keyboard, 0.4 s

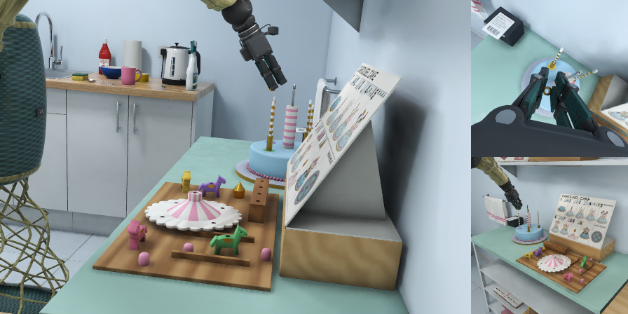R 128 131 1429, 56 82 10, 20 -1 -98, 15. Base. Camera 1244, 2 25 97, 100 -8 0

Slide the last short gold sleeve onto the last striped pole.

> d9 f7 w16 q2 x15
